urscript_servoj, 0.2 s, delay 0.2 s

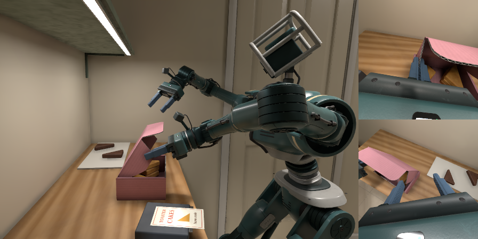R joints 121 58 -96 115 -92 61 21, 512 -172 1121, 65 33 -68, 59 -78 18, 75. L joints 108 38 -116 123 -158 70 103, 548 110 996, 92 -9 -38, -10 -99 -2, 2. Torso joints 331. Base. Camera 551 817 1224, -13 -98 -16, -99 13 2
servoj([2.1047, 1.0069, -1.6749, 2.0006, -1.6097, 1.0705, 0.3644]) # right
rq_move(80) # right
servoj([1.8912, 0.6555, -2.0320, 2.1539, -2.7604, 1.2275, 1.8010]) # left
rq_move(250) # left
set_torso([0.331])
set_base([0.000, 0.000, 0.0000])

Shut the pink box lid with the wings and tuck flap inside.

servoj([2.0846, 0.7807, -1.6497, 1.8397, -1.4663, 1.0429, 0.1085]) # right
servoj([1.8901, 0.6520, -2.0346, 2.1445, -2.7451, 1.2271, 1.7955]) # left
rq_move(254) # left
set_base([0.000, 0.000, -0.0002])
